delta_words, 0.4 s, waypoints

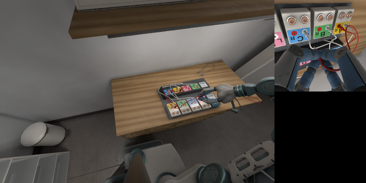R 420 536 267, -50 84 22, -71 -54 45, 5, tips 0 -13 156, 11 0 158, 0 12 157, -11 0 158. Base. Head 78 60. Camera 695, 0 87 50, 100 0 0

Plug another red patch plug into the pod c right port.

R right 31 down 54 away 10 tipaway 3 ccw 3 tipleft 1 close 5t500528480i456500460m500457463r544500460 B500500500
